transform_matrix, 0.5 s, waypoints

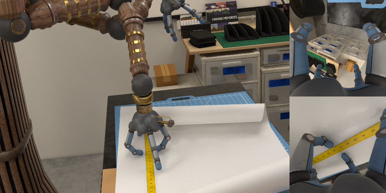R 528 -320 6, 0 0 -100, -98 -20 0, 43, tips 0 -31 163, 146 0 158, 0 31 163, -146 0 158. L 780 383 325, 43 8 -90, -55 -76 -34, 195, tips 0 110 179, 110 0 179, 0 -110 179, -110 0 179. Camera 514 -1871 854, 1 93 -37, 99 -5 -9
right matrix: 0.196 -0.981 -0.001 0.528 -0.981 -0.195 -0.003 -0.320 0.003 0.002 -1.000 0.006; gripper: 0.043; thumb: 0.000 -0.031 0.163; index: 0.146 0.000 0.158; middle: 0.000 0.031 0.163; ring: -0.146 0.000 0.158
left matrix: 0.711 -0.555 0.431 0.780 -0.644 -0.760 0.085 0.383 0.281 -0.338 -0.898 0.325; gripper: 0.195; thumb: 0.000 0.110 0.179; index: 0.110 0.000 0.179; middle: 0.000 -0.110 0.179; ring: -0.110 0.000 0.179

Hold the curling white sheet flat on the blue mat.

right matrix: 0.196 -0.981 -0.001 0.528 -0.981 -0.196 -0.002 -0.320 0.002 0.001 -1.000 0.003; gripper: 0.042; thumb: 0.000 -0.030 0.163; index: 0.145 0.000 0.157; middle: 0.000 0.030 0.163; ring: -0.145 0.000 0.157
left matrix: 0.711 -0.555 0.431 0.780 -0.644 -0.760 0.084 0.382 0.281 -0.338 -0.898 0.325
